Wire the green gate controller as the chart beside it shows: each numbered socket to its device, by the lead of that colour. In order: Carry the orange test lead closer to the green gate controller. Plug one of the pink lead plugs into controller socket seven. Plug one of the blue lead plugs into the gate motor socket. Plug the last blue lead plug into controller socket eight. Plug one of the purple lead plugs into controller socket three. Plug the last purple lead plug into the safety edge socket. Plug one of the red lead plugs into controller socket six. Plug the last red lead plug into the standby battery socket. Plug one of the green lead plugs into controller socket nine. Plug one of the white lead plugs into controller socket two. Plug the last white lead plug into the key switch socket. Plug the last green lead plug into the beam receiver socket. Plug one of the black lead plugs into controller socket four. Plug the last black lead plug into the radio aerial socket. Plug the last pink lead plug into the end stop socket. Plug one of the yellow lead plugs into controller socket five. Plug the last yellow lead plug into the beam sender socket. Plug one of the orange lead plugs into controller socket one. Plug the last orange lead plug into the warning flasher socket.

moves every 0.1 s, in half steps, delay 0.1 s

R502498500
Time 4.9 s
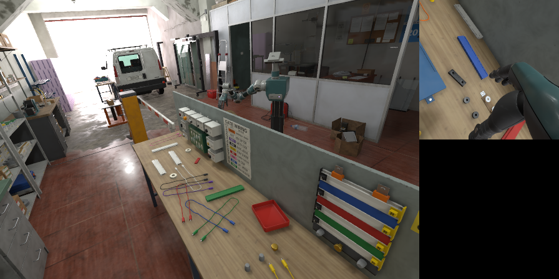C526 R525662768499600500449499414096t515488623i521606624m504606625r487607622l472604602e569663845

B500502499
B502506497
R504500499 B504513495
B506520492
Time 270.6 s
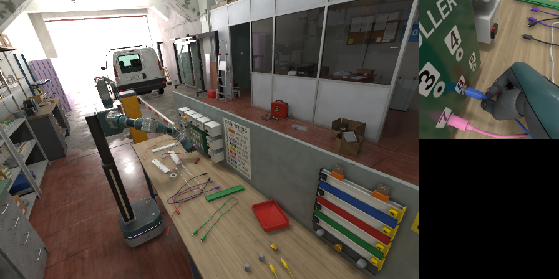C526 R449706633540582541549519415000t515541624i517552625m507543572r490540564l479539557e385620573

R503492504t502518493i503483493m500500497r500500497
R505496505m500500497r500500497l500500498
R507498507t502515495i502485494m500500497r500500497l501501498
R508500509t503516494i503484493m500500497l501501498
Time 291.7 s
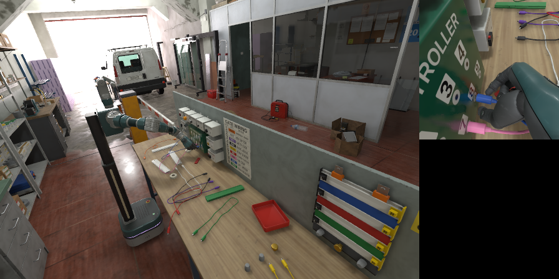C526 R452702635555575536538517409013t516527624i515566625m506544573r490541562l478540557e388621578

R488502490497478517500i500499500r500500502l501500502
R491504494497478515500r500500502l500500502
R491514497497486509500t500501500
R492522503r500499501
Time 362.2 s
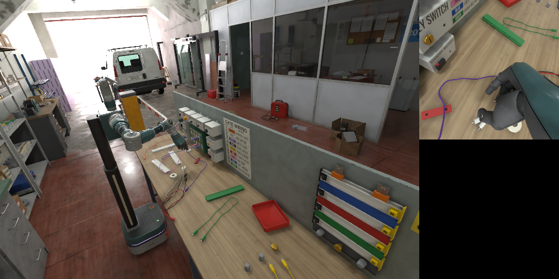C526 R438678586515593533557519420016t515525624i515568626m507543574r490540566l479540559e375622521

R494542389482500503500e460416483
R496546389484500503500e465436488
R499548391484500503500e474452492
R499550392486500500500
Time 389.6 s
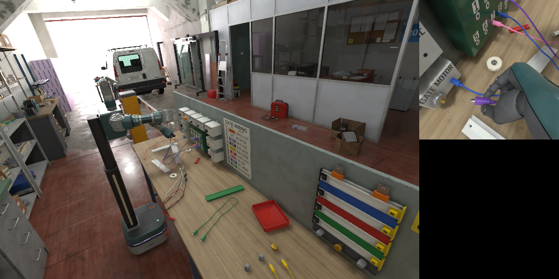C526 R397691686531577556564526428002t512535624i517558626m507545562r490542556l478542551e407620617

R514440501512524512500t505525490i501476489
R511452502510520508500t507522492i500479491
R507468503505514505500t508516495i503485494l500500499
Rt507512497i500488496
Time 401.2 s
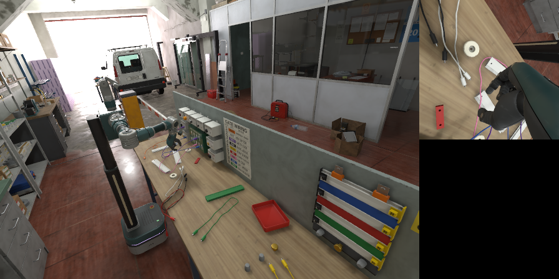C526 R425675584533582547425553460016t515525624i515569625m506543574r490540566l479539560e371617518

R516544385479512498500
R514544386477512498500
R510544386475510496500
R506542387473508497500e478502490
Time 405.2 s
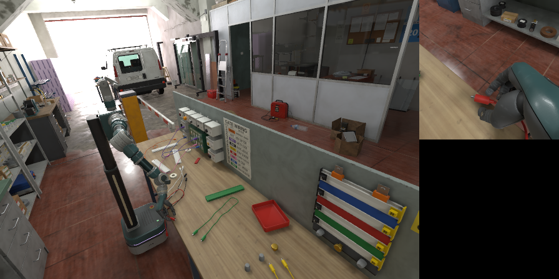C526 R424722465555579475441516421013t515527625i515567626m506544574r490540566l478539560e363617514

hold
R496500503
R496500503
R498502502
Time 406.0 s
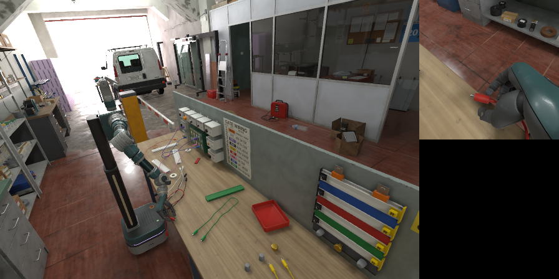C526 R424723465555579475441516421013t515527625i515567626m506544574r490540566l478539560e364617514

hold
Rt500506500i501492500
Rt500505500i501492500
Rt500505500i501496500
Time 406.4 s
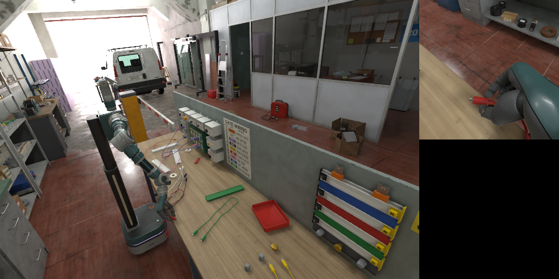C526 R424723465555579475441516421004t515532625i516560626m506544574r490540566l478539560e364617514

R498500502t501504499i501494498r500500499
R498502502t501509497i502490496m500500498r500500497l501500498
Rt501512496i502487495m500500497
R498502502t501513496m500500497r500500497l501500497
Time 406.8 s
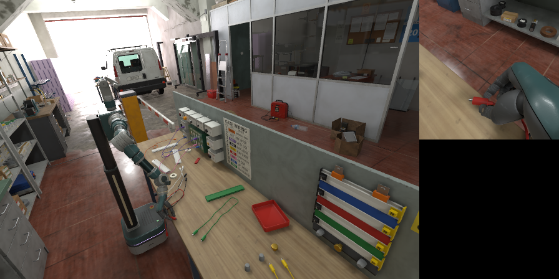C526 R424723465555579475441516421003t515533625i516557626m506544573r490540564l479539559e364617514

Ri501489496m500500497r500500497
Rt501512496m500500497r500500497l501500497
Rm500500497r500500497
hold
Rm500500497r500501497l500500498
hold
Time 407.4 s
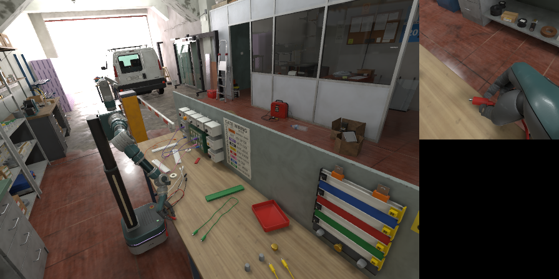C526 R424723465556579475441516421002t515533624i516557626m506544567r490540559l479539554e364617514

hold
R497470507t502518494i503485494m500500497r499501498l500501499
R492440510502498498500t502519493i503483493l500501499
R479408508510496486500t502520493i503482493m500501498l500501499
R468390504520494476500t502520493m500501499r500501499l500501499
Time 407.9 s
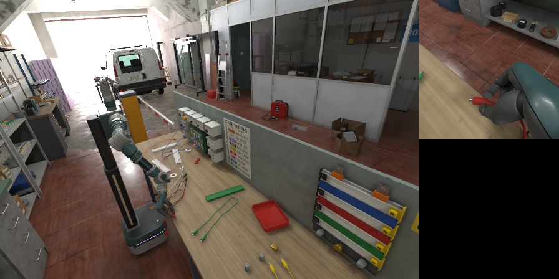C526 R424718466556579475441517421002t515533624i516557626m506544564r490541557l479540552e359614512

R464376500523498469500e362448476
R464374500521506468500i503481492r500501499l500501499e374452490
R470374505513516473500e403458501
R475374510505526483500e434458508
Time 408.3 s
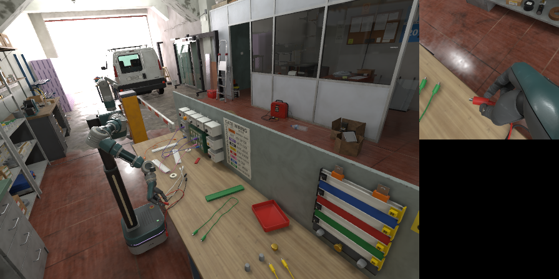C526 R417693466571569486447539425002t515534624i516557626m507545563r490542556l478541551e331603507

R480374516492534489500e461466509
R483376519482540493500e483474507
R487382521472542493500
R489390520464538492500
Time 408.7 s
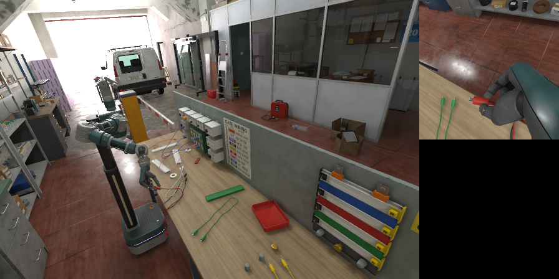C526 R412666468572562467435542437002t515534624i516557626m507545563r490543556l478542551e320595509

R492402522455530490500
R492412522451522488500
R491424520449514487500e523490502
R491430516449508485500
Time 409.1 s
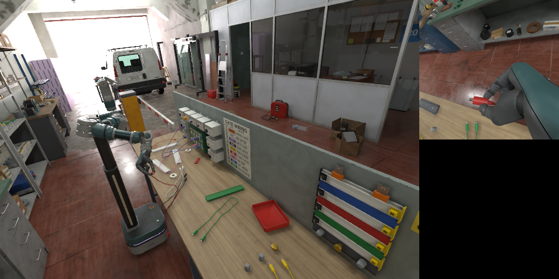C526 R410644470565543437424529442002t515534624i516557626m507545563r490543556l478542551e324589510

R492418514464506478500
R492396514481504475500
R492378510495504474500e465492506
R491372506504504477500e467496506
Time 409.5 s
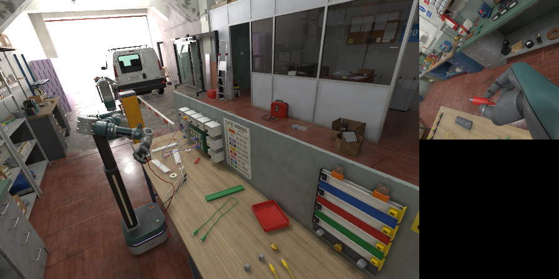C526 R408626473565516426425525439002t515534624i516557626m507545563r490543556l478542551e323586511

R492370501503506481500e477492506
R496372503497506484500e491484508
R496374503488508488500e504478509
R494372503482510491500e510470512
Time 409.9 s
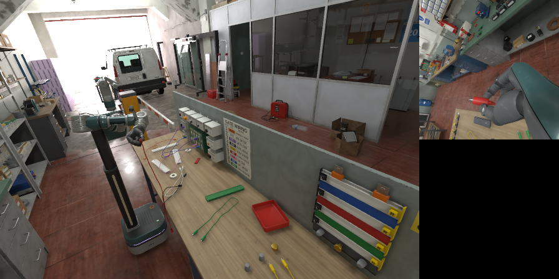C526 R406598473564508423427536442002t515534624i516557626m507545563r490543556l478542551e317584513

R492372503478512492500e515466514
R491374504474514490500
R491376504470518489500
R489376506468520490500
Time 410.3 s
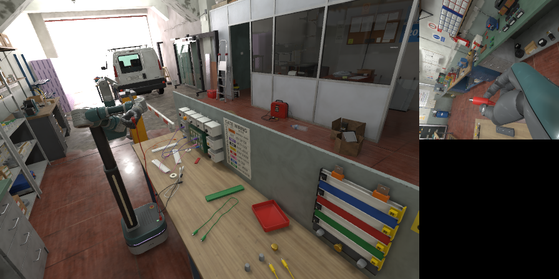C526 R404571473557492418424533444002t515534624i516557626m507545563r490543556l478542551e319576516

R492378514472520489500
R500382520479516487500
R525406536503500493500
R550432550529482501500
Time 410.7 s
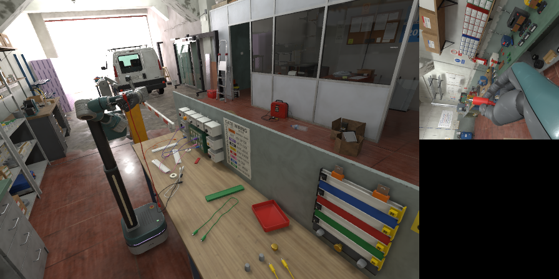C526 R403545474544473415419529449002t515534624i516557626m507545563r490543556l478542551e325566522

R561450556538468505500t503520493i503482493e543486513
R559456555536462508500e534490510
R551460548530456507500e524494508
R547462544523452506500e515498503
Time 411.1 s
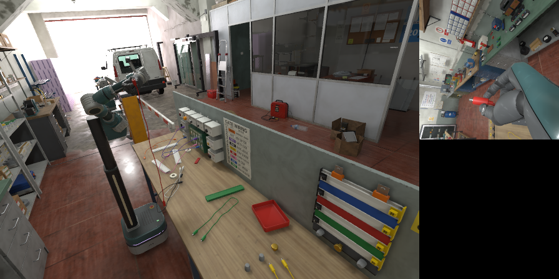C526 R415534485560493420428539443002t515534624i516557626m507545563r490543556l478542551e333562526

R544466541517448505500
R541470537513446502500
R539476534508446497500
R538480532503446493500
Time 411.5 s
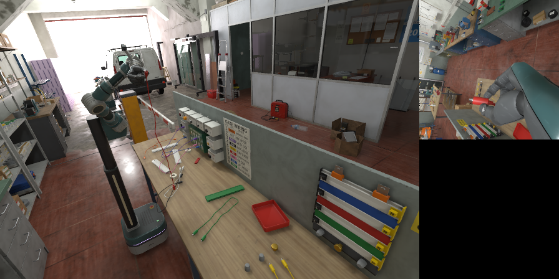C526 R426527494584506447450546426002t515534624i516557626m507545563r490543556l478542551e335562526

R536484528496446491500
R533488527494448487500
R531492525493450481500
R531496525490450477500
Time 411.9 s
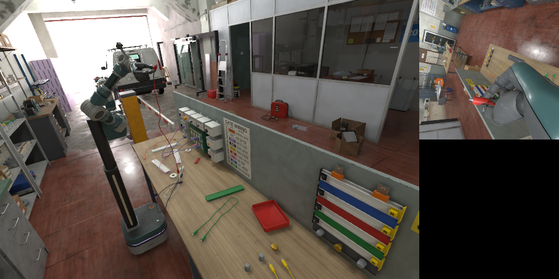C526 R434524501598500482484548413002t515534624i516557626m507545563r490543556l478542551e335570520

R531500523487452474500
R528504521488456470500
R528506519490458465500e552610470
R533506525490460465500
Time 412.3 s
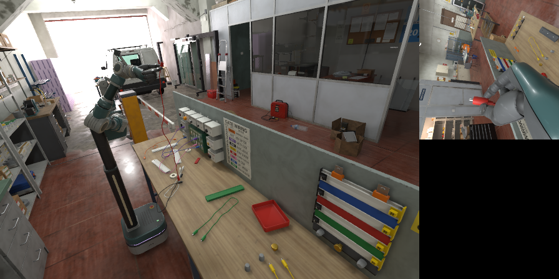C526 R441523507597482517523540411002t515534624i516557626m507545563r490543556l478542551e339587512

R550512540490464467500
R568516561488466470500
R584520581487474474500
R591520587488482478500
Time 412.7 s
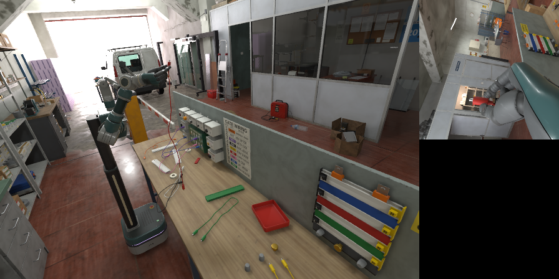C526 R450525515582463544554524420002t515534624i516557626m507545563r490543556l478542551e351605510

R593520591488488480500
R595516587491490481500t504520493
R591512577493492485500e601536555
R583508566498494488500e594532562
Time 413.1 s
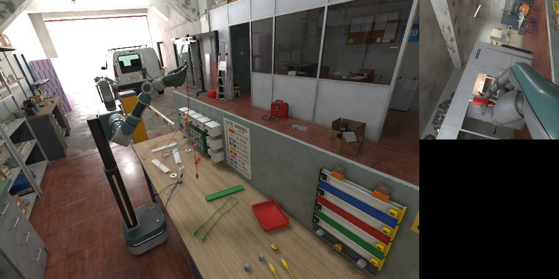C526 R469529534570455556565508425002t515534624i516557626m507545563r490543556l478542551e368612516

R559502548501496492500e572522552
R538500532501496494500e547512536
R515498514e524506518
Re509502504
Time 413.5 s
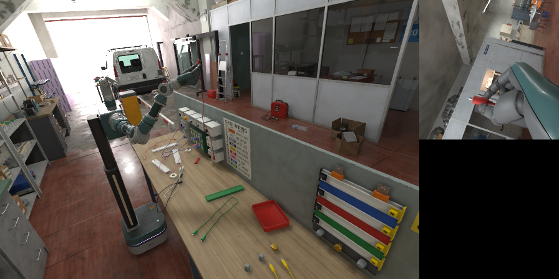C526 R484530545565452559569503427002t516534624i516557626m507545563r490543556l478542551e384616527

hold
hold
hold
hold
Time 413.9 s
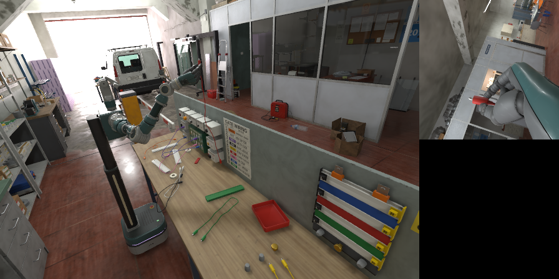C526 R485530545564451559569503427002t516534624i516557626m507545563r490543556l478542551e385617528

R494498503
R492498501
hold
hold
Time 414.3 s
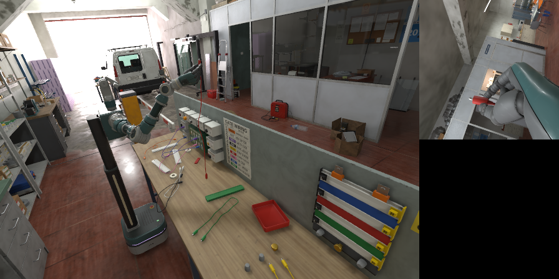C526 R485530545564451559569503427002t516534624i516557626m507545563r490543556l478542551e384617528

hold
hold
hold
hold
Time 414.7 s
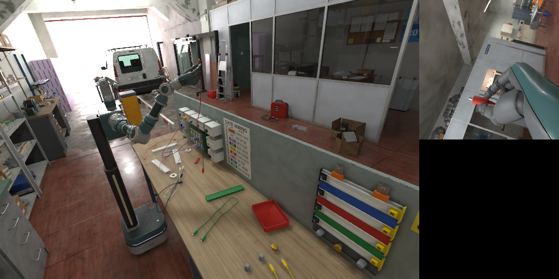C526 R484530545564451559569503427002t516534624i516557626m507545563r490543556l478542551e384617528

Rt502519493i504481492
hold
hold
hold
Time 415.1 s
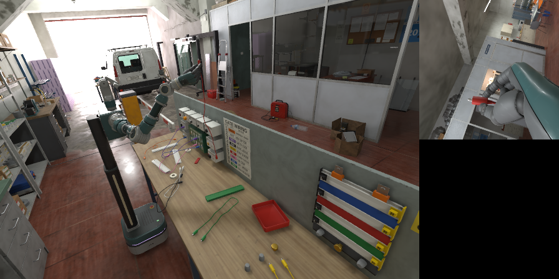C526 R484530545564451559569503428002t516534624i520557626m507545563r490543556l478542551e384617528

hold
hold
Rt505519493i498481492
hold
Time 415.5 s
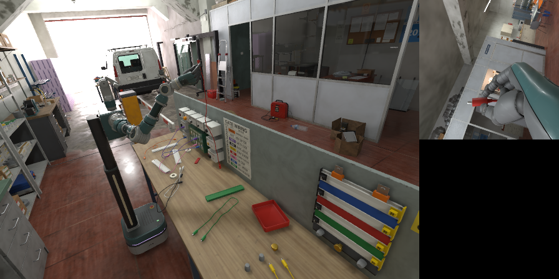C526 R484530545564451559569503428001t514534624i521557626m507545563r490543556l478542551e384617528

Rt507519493
hold
hold
Rt501519493i503481492
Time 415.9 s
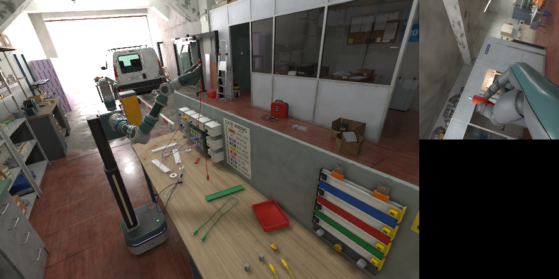C526 R484530545564451559569503428002t518534624i516557626m507545563r490543556l478542551e384617528

hold
hold
hold
Rt499519493
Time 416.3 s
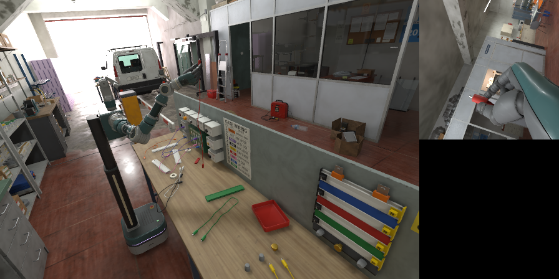C526 R484530545564451559569503428002t519534624i516557626m507545563r490543556l478542551e384617528

hold
hold
hold
hold
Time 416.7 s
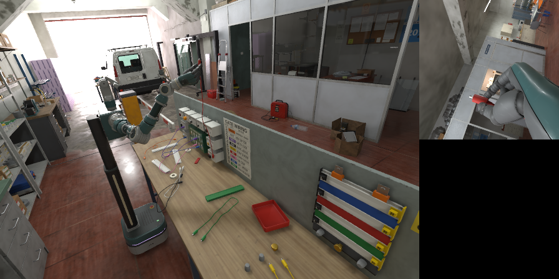C526 R484530545564451559569503427002t518534624i516557626m507545563r490543556l478542551e384617528

hold
Rt499519493
hold
hold
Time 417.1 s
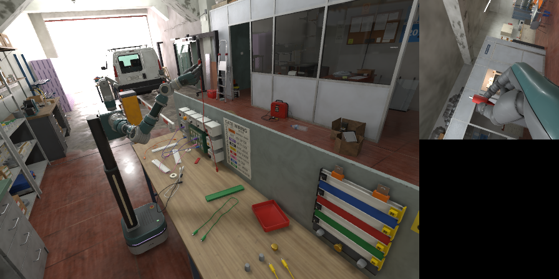C526 R484530545564451559569503428002t518534624i516557626m507545563r490543556l478542551e384617528

hold
hold
hold
hold
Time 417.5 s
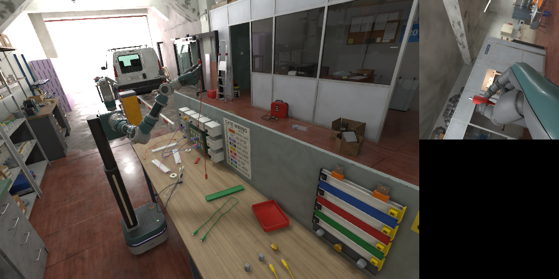C526 R484530545564451559569503428002t516534624i516558626m507545563r490543556l478542551e384617528

hold
hold
hold
Rt500518494i504480492
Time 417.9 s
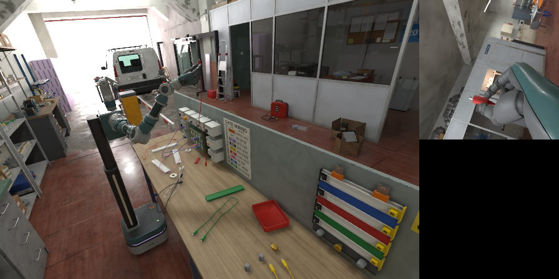C526 R484530545564451559569503428002t516534624i516558626m507545563r490543556l478542551e384617528

hold
R494504503500500502500
R489518506502504510500
R483536509506510521500t505519494
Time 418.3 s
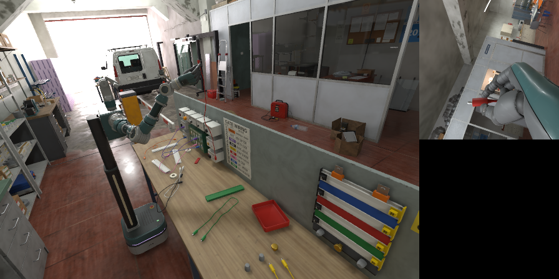C526 R485530545565452559569503428001t513534624i521556626m507545563r490543556l478542551e384617528

R478558514510516535500
R475574517512520543500t508519494
R475582517514520546500
R472580515516516546500t509519493
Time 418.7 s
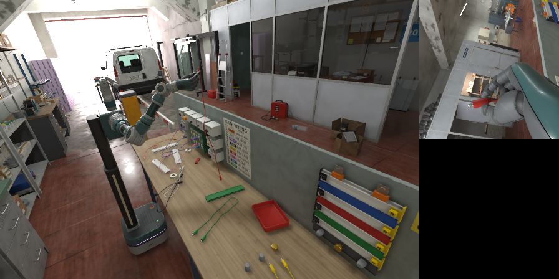C526 R482542547580464549558522422001t512535624i522556626m507545563r490543556l478542551e379616523

R462570513519500539500
R448558505519486529500t510519493e420462449
R437548499520478521500
R431548498522472518500
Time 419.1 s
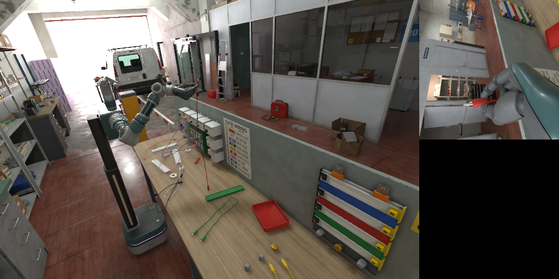C526 R475559549588482544547547425001t513535624i522556626m507545563r490543556l478542551e370612517

R425558503523468514500
R424568506526466508500
R422574506528466499500
R424576507529466491500t507520492i498481491e389540483
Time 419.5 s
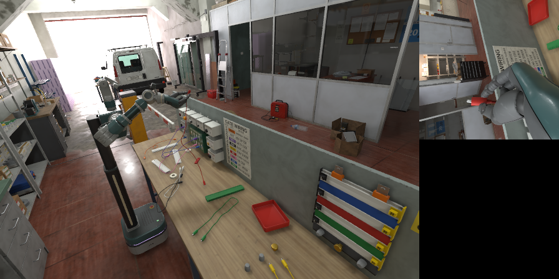C526 R460571550579482558555563445001t516534625i522556626m507545563r490543556l478542551e343604508

R431572510529468481500e411568490
R438570517522474478500
R441578533508480488500t504520493i502482493
R439588547491482504500t500519493i502483493
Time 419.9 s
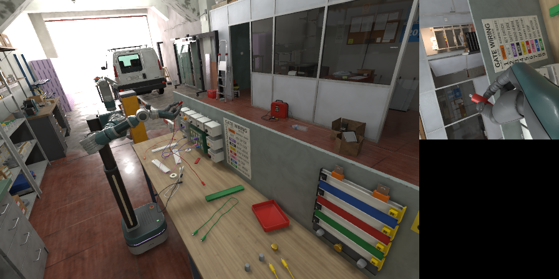C526 R445586552562462568571564471001t522534624i516557626m507545563r490543556l478542551e323615505

R439592556480482514500
R441594557475480521500t497517494i503482493
R447596556472478527500
R453598555471476532500e488500502
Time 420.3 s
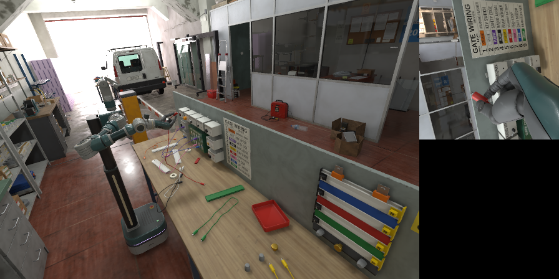C526 R432606562555473579570567474001t523536624i516557626m507545563r490543556l478542551e312621507

R457598556470474536500t496517494i503481492e506486499
R462598560470474536500e519472495
R467598563468474536500e539464493
R469596564468476536500e558460494
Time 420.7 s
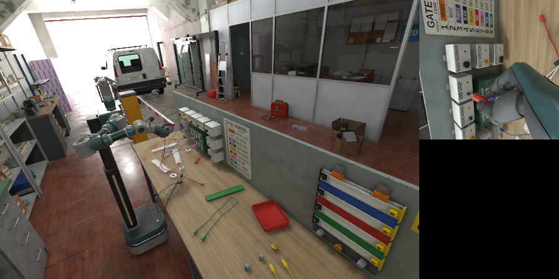C526 R422628574543503590557576470001t521535624i516558626m507545563r490543556l478542551e312618507

R474596568466478537500e581456496
R477598573466478535500t497517494i504480492e599462498
R482596578465480533500e621478505
R485592584464484527500e634496513
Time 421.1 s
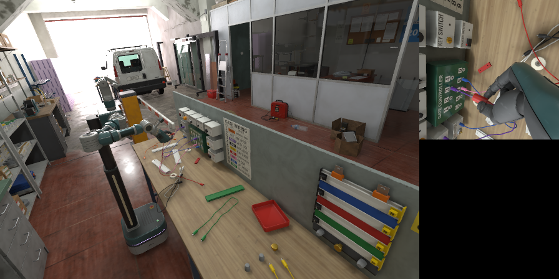C526 R416649587522534591543581460001t520535624i516558626m507545563r490543556l478542551e327609506

R488590590463486521500
R489586597464490513500
R494580603466496504500t504517494i500480491
R495576607468500493500
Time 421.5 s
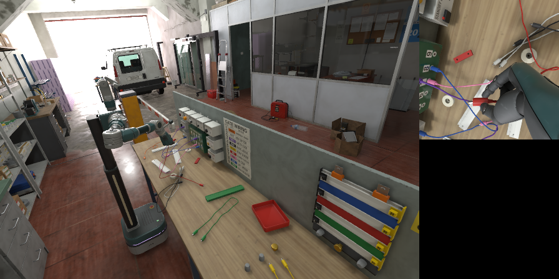C526 R413669605506559581536574443001t514536624i520557626m507545563r490543556l478542551e358611511

R497568610471504483500t506517494
R500560612473508472500t502512495i499489495
R506552613475510464500t500495502i495507502m500499502r500500502l501499502
R503534583484508468500t501499502i497503502m500498511r500498510l501497509e575556615
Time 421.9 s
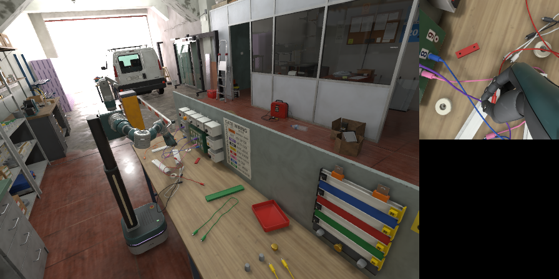C526 R413685626515573566541556428000t515541622i520549623m507545563r490543556l478542551e389627533

R499512539t501500502i498501502e530520554
Rt501503501i500498501
R497498494500502500500t500502499i500498499
Rt501511496i502489496m500501499r500500499l500501499
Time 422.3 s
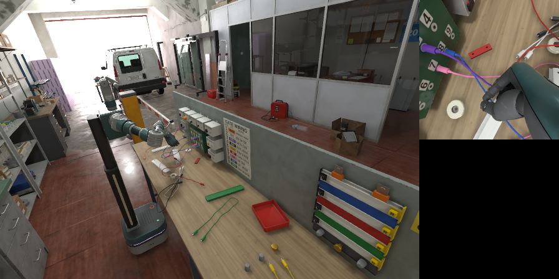C526 R415689637528575560545545423000t515540625i516553626m507543574r490541565l479538559e398634549

R499500504t502518493i503483493m500500497r500500497l501500497
Rt501511497i502489497m500500497l501501497
Rt501504499i500495498m500500497r500500497l501501497
R495500497t500503499i500496499m500500497l500500498
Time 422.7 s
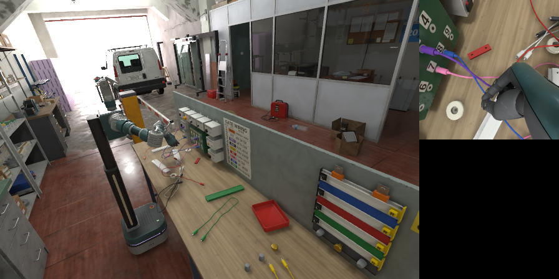C526 R415689637528575560544545423000t515542624i518551626m507543571r490541563l479539557e399635549

R493508485496490503500t500499499i499501500m500500499r500500499l501500500
R491520471491480506500t500491500i499510501m500500503r500500502l500500502
R488530455485468507500t500484500i498517500m500500505r500499503l500500504
R486538446483458509500t500486500i498518500r500499503l500500503
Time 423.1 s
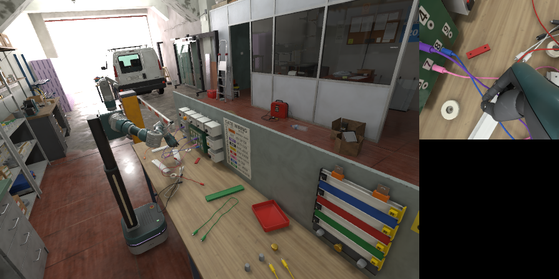C526 R414691634523577559549544424000t514538624i517552626m507543570r490541562l479539556e397633545

R486538446483452509500i499511498r500500502
R487532451485450509500r500500502
R491526463489450508500
R495520472493450505500r500500501
